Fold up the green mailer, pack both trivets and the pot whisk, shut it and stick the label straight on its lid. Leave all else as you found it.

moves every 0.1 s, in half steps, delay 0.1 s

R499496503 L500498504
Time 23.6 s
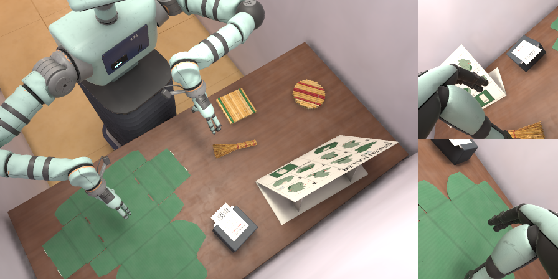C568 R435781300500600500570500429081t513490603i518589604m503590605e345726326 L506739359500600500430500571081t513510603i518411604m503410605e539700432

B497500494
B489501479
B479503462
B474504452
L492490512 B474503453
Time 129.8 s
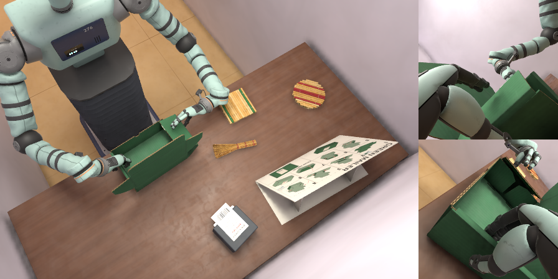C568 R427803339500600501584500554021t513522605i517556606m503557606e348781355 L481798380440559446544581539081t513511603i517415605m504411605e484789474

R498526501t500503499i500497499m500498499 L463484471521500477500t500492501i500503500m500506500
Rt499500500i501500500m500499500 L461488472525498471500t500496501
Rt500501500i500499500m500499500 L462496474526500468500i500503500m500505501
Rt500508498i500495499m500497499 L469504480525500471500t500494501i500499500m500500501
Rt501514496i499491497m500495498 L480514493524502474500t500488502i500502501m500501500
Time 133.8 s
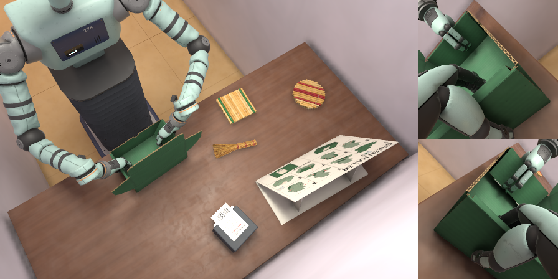C568 R427809339500600500584500554012t513527605i518552605m503552605e348784358 L470809372500600500574500567054t513493605i517428605m503425605e499773457

L501500504t500496500i500504500m500503500
Rt499500500 L501498504i500504500
L501498504t499497499i500505499m500503499
L501498504t499497499m500503499
Rt501500500 L501498504t500496499i500505500m500504500
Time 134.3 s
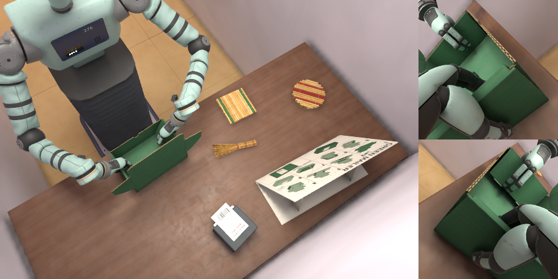C568 R427809339500600500584500554012t512527604i518552605m503552605e348784358 L470809373500600500574500567047t513489605i518432605m503429605e499773458

L503498503t500495499i500505500m500504500
Li500506500m500504500
L501498504t500496500i500506500m500504500
L501498504t500495500i500506500
L501496504t500493500i500506499m500503500
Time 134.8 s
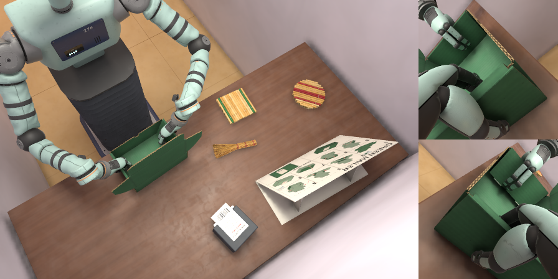C568 R427809339500600500584500554012t513527604i518552605m503552605e348784358 L471810373500600500574500567037t512485604i518437605m504435605e500773459

L501496504t500492499i500507499m500504500
L501498504t500491498i500508498m500505499
L501498504t501490498i500508498m500505499
L501496504t501490498i500508498m500504499
Lt501491498i500507499m500503500
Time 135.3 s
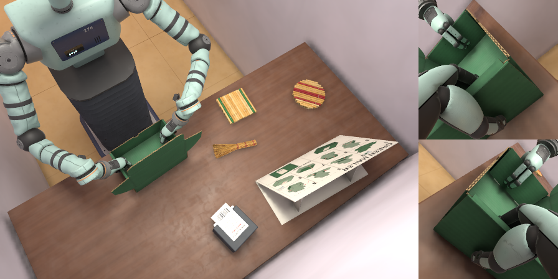C568 R427809339500600500584500554013t513527604i518552605m503552605e348784358 L472810374500600500574500567023t512477603i518444604m504441604e500773459

Rt500501500 L501496504t500491498i500507499m500503500
Lt500490498i500507499m500504500
L501496504t500490497i499507498m500504499
Lt501489497i499508498m500505499
Rt500503499 L501498502t501489496i499508497m500504499
